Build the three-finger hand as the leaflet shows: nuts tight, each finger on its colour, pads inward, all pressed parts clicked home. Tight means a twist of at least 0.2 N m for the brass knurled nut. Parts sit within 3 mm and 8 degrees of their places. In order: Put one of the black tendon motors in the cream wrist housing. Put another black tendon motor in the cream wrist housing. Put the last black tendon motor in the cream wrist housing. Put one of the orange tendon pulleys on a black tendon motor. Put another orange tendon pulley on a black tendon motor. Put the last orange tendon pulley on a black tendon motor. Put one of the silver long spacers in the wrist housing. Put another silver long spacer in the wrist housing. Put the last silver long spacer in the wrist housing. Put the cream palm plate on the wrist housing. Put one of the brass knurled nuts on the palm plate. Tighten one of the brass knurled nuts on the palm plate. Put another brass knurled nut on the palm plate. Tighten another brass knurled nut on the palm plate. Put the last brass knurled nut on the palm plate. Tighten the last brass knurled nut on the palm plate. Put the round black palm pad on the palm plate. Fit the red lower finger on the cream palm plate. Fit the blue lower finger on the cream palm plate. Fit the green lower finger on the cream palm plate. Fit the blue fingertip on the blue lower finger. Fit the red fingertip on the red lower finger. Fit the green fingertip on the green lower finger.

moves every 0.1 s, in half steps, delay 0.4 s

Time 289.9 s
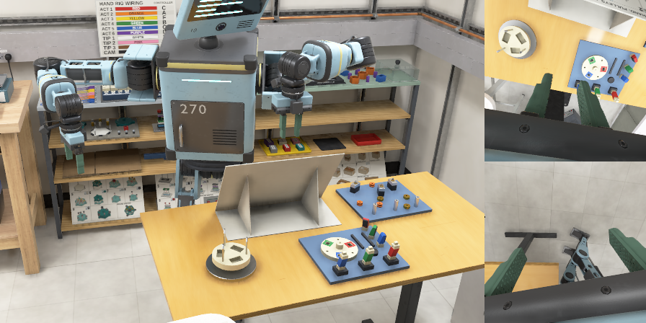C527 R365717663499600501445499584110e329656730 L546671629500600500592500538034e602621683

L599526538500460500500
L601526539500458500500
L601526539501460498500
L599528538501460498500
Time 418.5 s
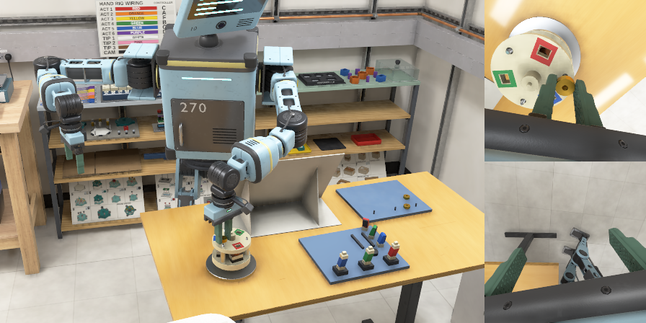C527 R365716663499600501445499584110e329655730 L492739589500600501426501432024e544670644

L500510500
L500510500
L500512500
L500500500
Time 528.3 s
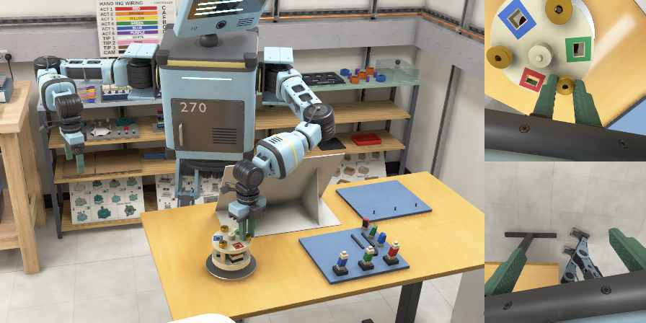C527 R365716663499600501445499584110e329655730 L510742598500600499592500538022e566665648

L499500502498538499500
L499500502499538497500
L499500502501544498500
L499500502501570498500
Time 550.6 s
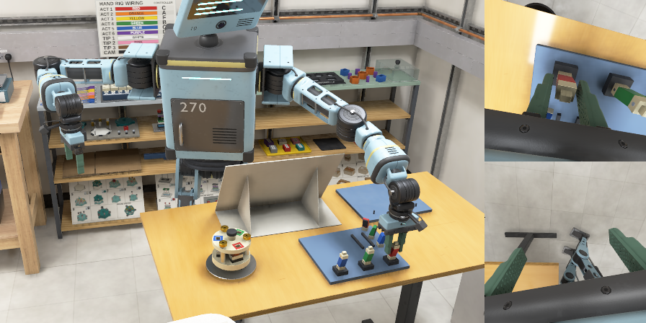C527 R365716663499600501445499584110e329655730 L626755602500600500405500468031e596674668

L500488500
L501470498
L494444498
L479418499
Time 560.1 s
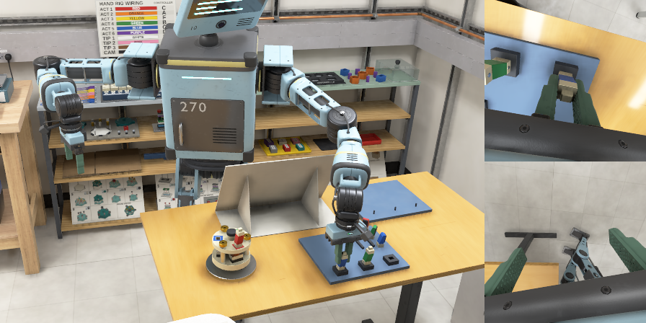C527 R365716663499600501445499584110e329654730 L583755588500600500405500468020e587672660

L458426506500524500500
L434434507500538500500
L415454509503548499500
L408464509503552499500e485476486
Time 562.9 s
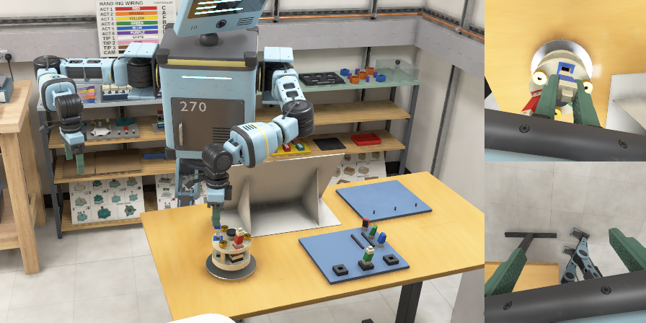C527 R365716663499600501445499584110e329654730 L486730599499600501503499600020e549661643

L500502500
L499506502
L501508503
L502510501
L502510501
L500510500
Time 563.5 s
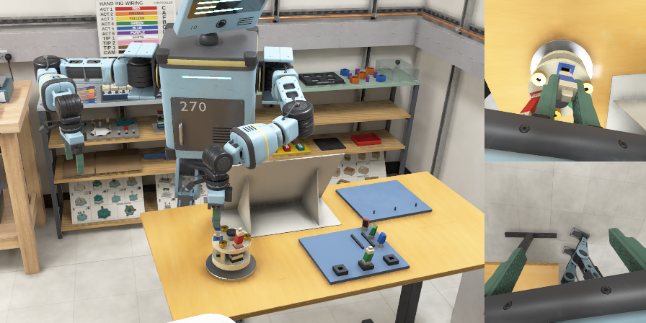C527 R365716663499600501445499584110e329654730 L487731599499600500502500600020e549661643

L500510500
L500510500
L500510500
L500512500
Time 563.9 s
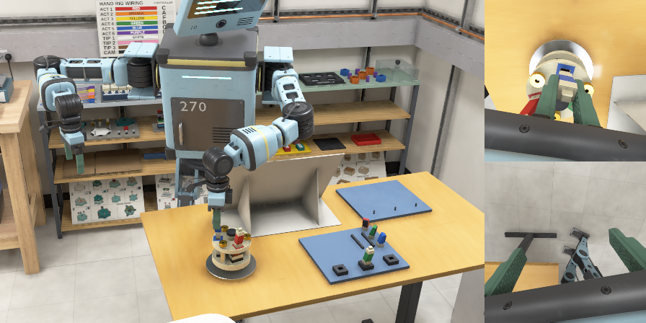C527 R365716663499600501445499584110e329654730 L487733599499600501503500600020e549662644

L500510500
L500510500
L500510500
L500514500
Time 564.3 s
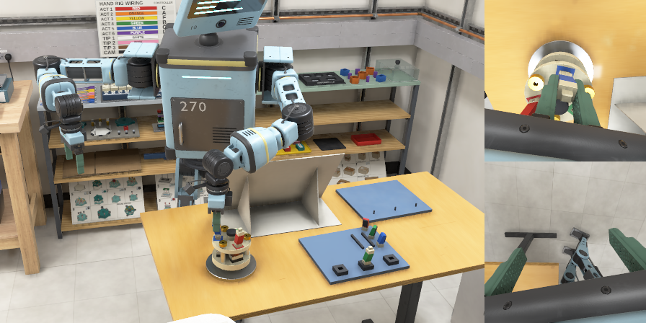C527 R365716663499600501445499584110e329654730 L487735599498600500503500600020e549664644

L503518499
L503522499
L501500498
hold
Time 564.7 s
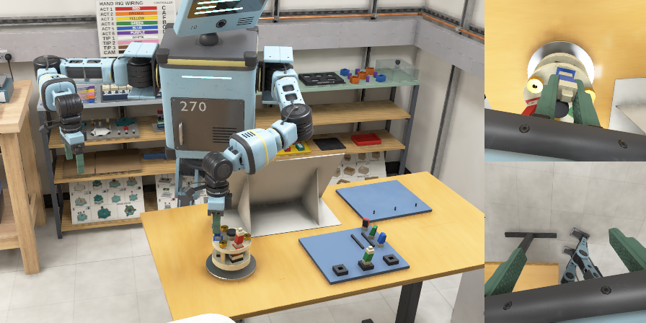C527 R365716663499600501445499584110e329654730 L487736599499600500503500600020e548664644

hold
hold
hold
hold
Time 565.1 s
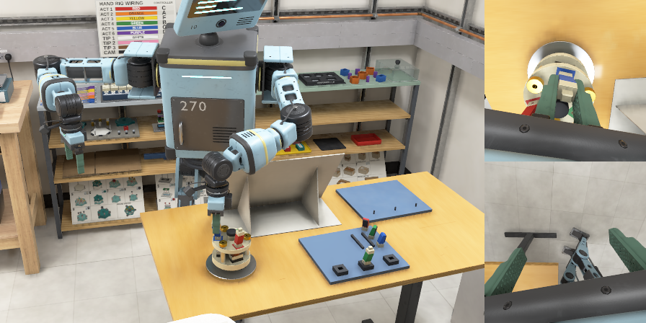C527 R365717663499600501445498584110e329654730 L487736599499600500503500600020e548664644

L503502499500500500514
L503502499500500500509
hold
hold
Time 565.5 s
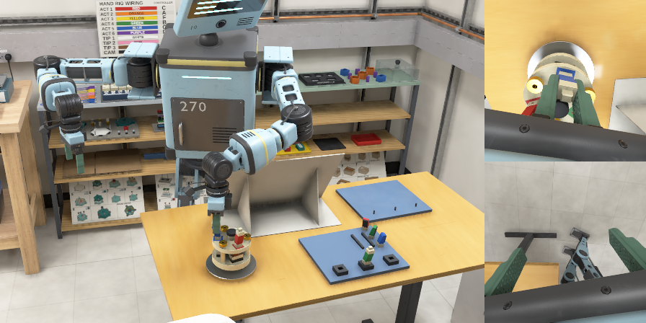C527 R365716663499600501445499584110e329654730 L487736599499600500503500600020e548664644

hold
L499500502
hold
hold
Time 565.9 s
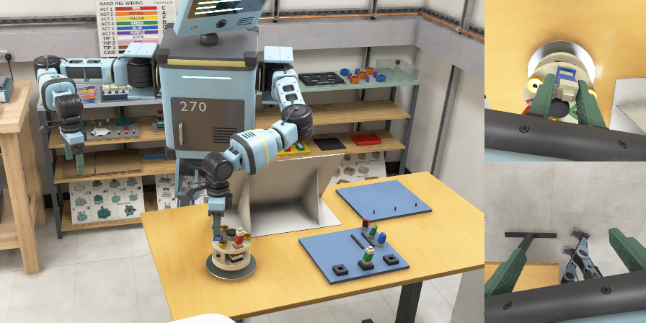C527 R365716663499600501445499584110e329654730 L487736599499600500503500600029e549664644

L500480500
L502454501500498500500
L508424498500494500500
L524412499502490501500
L556436498500474500500
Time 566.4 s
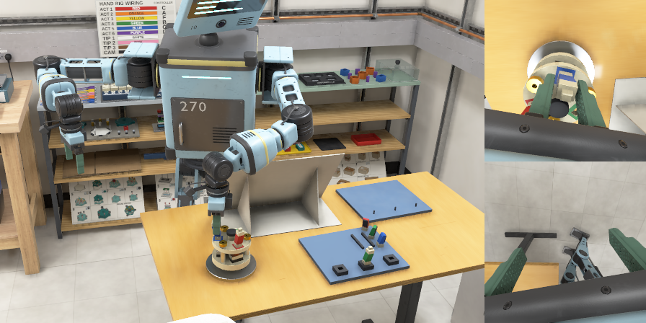C527 R365716663499600501445499584110e329654730 L487733599499600500502500600029e549663644

L587476499500460500504
L602506497503452499500
L603516496502452501500
L603522496500452500500
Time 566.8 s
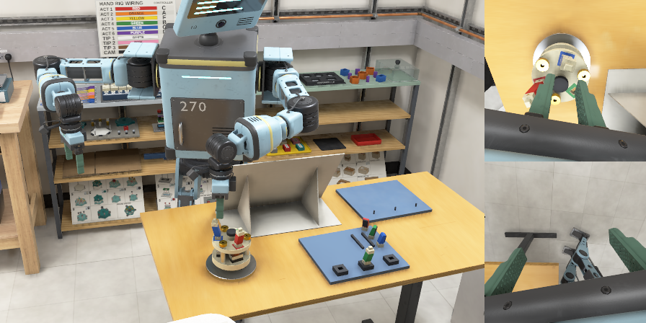C527 R365716663499600501445499584110e329654730 L493719599499600500492500600029e556655644

L604522498501452498500
L604522498501452498500
L603522496500452500500e556500532
L603522496500452500500
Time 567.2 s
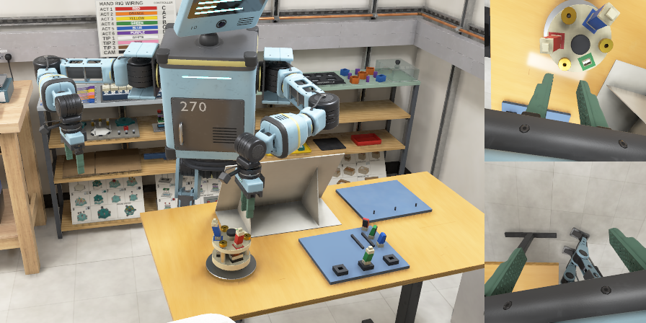C527 R365716663499600501445499584110e329654730 L518722598499600500453499588033e573656650

L602520497500452500500
L602522497501452498500
L603522496501452498500
L602522497500452500500
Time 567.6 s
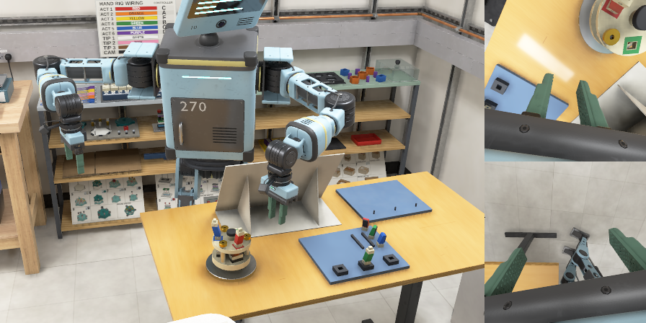C527 R365716663499600501445499584110e329654730 L540727597499600500425499566033e586657657

L602520497500452500500
L602520497500452500500
L602522497500452500500
L602522497500452500500
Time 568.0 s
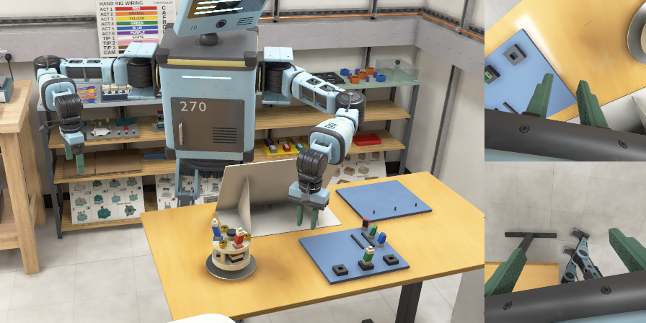C527 R365716663499600501445499584110e329654730 L560731597499600500408499539033e594659664

L604522498501452498500
L600520496499452497500
L592520498498456499500
L570516498500466500500
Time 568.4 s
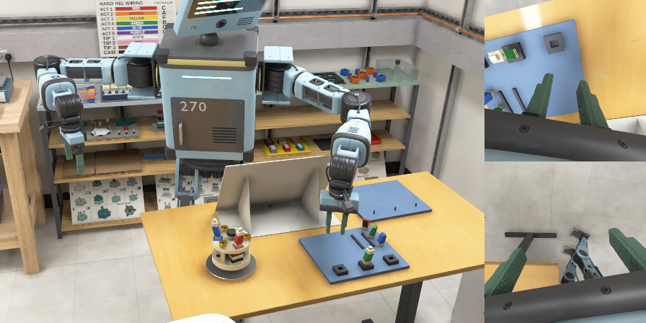C527 R365716663499600501445499584110e329654730 L582736596499600500400499503033e599662669

L549510498500478500500
L523504498498490499500
hold
hold
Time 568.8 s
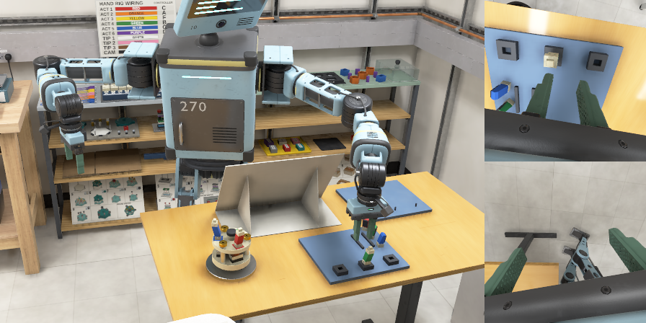C527 R365716663499600501445499584110e329654730 L603740595499600500405499470033e599664670

hold
Re500512500 L498518499501502498500e505514496
L498538499
L497552501503502499500
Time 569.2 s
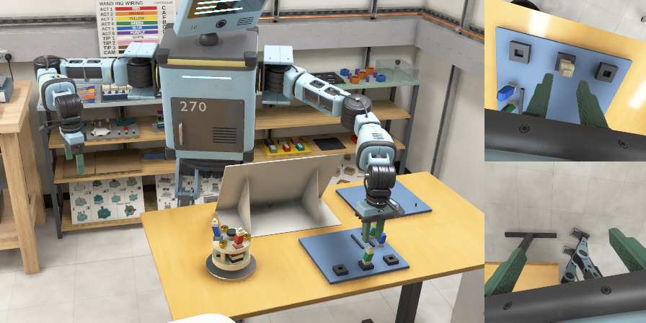C527 R365716663499600501445499584110e329654730 L605740595500600499406500467033e599665670

L499540494
L499552502
L500544500
L500524500
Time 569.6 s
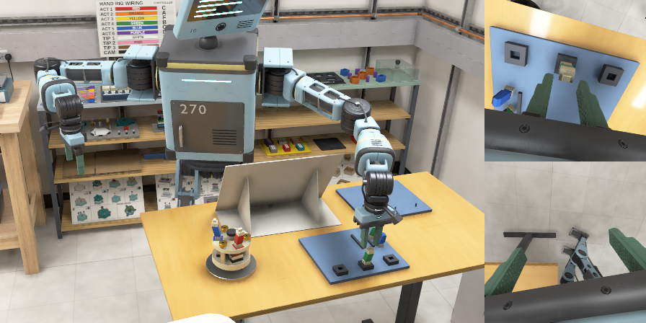C527 R365716663499600501445499584110e329656730 L604748595500600500405500468033e599668668

hold
hold
hold
L500502500500500500478
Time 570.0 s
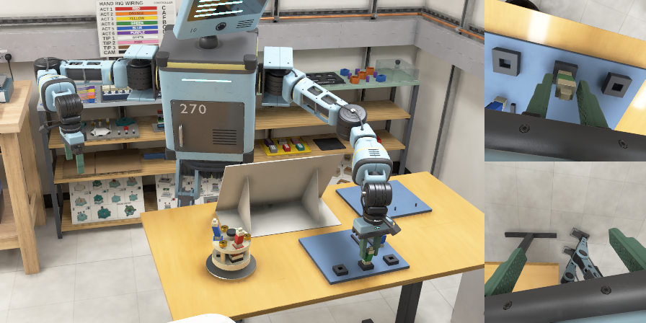C527 R365716663499600501445499584110e329656730 L604755595500600501405500468033e595673666

hold
hold
hold
L500496500
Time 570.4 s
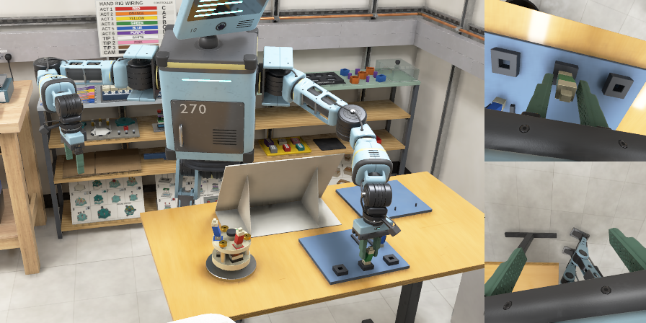C527 R365716663499600501445499584110e329656730 L604755595500600500405500468026e596673667

L500478500
L497458501500504500500
L482440502500520500500
L466434504500540500500
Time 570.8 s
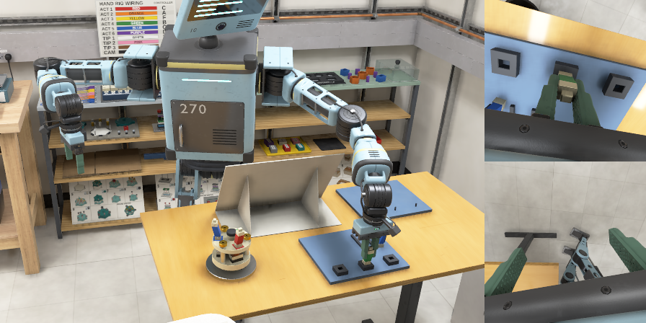C527 R365716663499600501445499584110e329656730 L604755595500600500405500468020e596673667

L451452506500558500500
L438476507502570501500
L434490510502574501500
L432490508500576500500
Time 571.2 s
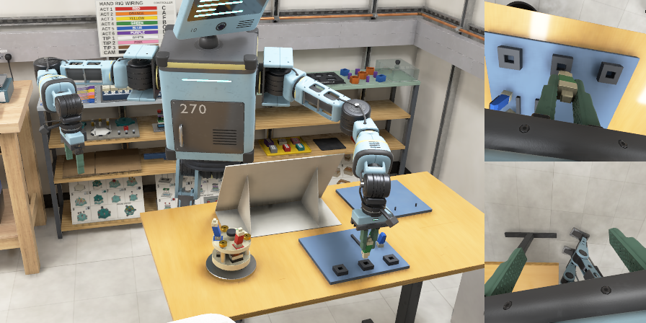C527 R365716663499600501445499584110e329656730 L600744595501600500401501483020e600667670

L435490508500576500500
L435490508502576501500
L432490508502576501500e492490490
L432490508500576500500e492488487
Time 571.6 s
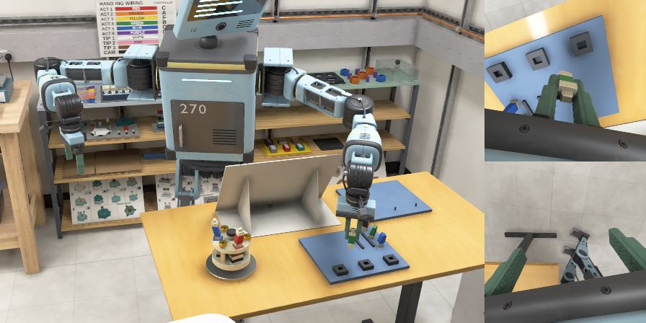C527 R365716663499600501445499584110e329656730 L586740597501600500407500537020e601665671

L432490508500576500500
L434492510502576501500
L435488508502576501500
L435490508500576500500
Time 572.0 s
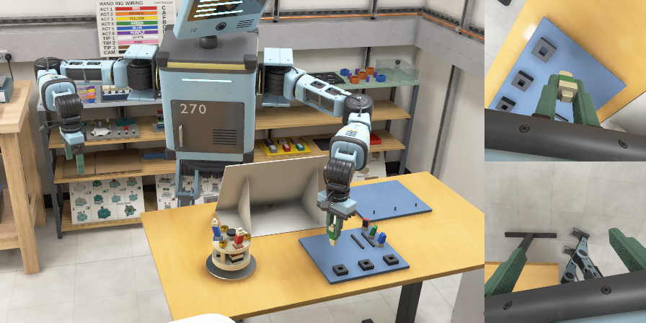C527 R365716663499600501445499584110e329656730 L572737599500600500443500582020e600663669

L432490508500576500500
L432490508502576501500
L435490508502576501500
L434490510502576501500
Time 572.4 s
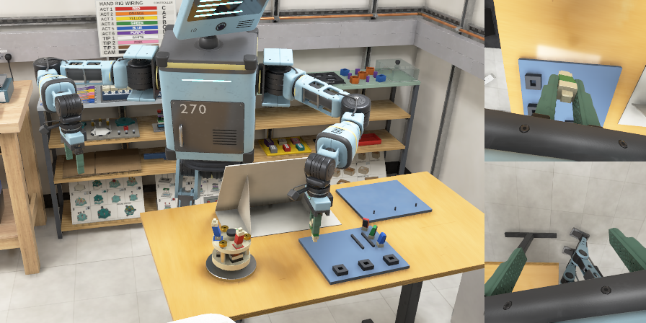C527 R365716663499600501445499584110e329656730 L556735602500600500504500600020e597663666

L434490510500576500500e472490477
L435492508500576500500
L432490508500576500500
L434492510502576501500
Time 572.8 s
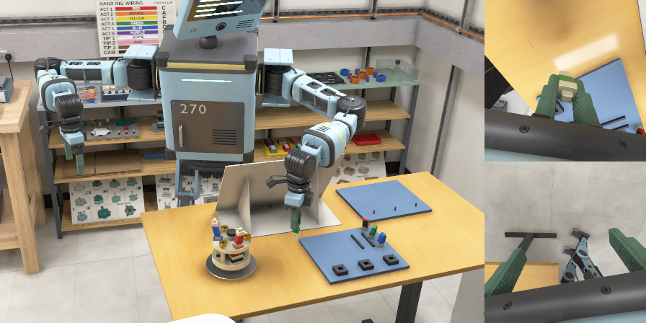C527 R365716663499600501445499584110e329656730 L542733604500600501558499582020e592663661

L434490507502576501500
L432490508500576500500
L434490510500576500500
L434490510500576500500
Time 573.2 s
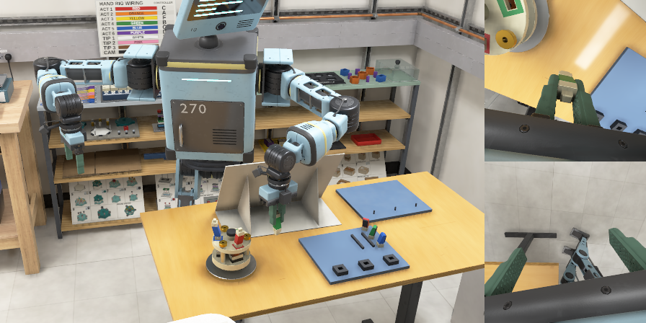C527 R365716663499600501445499584110e329656730 L529731605500600501590499543020e585661656

L435492508502574501500
L440494508502570501500e461492479
L455504507499552502500
L472514503499532502500
